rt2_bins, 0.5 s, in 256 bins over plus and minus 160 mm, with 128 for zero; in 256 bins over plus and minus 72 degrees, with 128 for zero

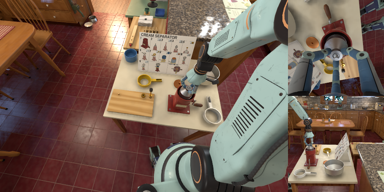R 350 -110 232, 1 0 -100, -40 92 0, 28, tips 0 -22 146, 19 11 146, -19 11 146. Base. Camera 36 200 795, 47 -7 -88, -15 -99 0

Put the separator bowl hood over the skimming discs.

0 135 144 155 128 128 133 155 128 113 130 142 136 130 113 136 130 128 128 128
